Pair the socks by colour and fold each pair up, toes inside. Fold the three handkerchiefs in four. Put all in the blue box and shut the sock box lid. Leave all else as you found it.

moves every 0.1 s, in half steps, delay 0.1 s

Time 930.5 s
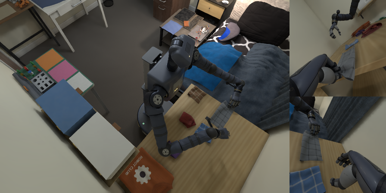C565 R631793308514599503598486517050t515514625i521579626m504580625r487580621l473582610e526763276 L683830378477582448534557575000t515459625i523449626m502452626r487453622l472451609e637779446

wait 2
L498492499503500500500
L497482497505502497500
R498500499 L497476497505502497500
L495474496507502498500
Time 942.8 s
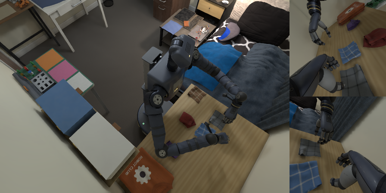C565 R628792300514599503597486520050t515514625i521579626m504580625r487580621l473582610e521760273 L652802343501600501544499590050t515485625i521421625m504421625r487421622l472418609e641775435

L516514524503504500500
L519518530503506500500
L522520532504506498500
L521524531504506498500
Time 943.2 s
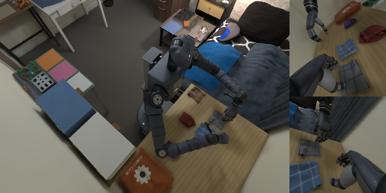C565 R628792300514599503597486520050t515514625i521579626m504580625r487580621l473582610e521760273 L656806350502600503547497588050t515485625i521421625m504421625r487421622l472418609e642775439

L521528531505506497500
L519532530505506497500
L516534524504506498500
L514534520504506498500
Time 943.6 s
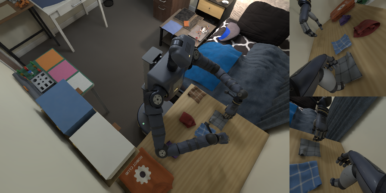C565 R628792300514599503597486520050t515514625i521579626m504580625r487580621l473582610e521760273 L660813356503600506551493585050t515485625i521421625m504421625r487421622l472418609e641775442

L511536515504508495500
L506536511504508495500
L503536505
L502536501503502500500
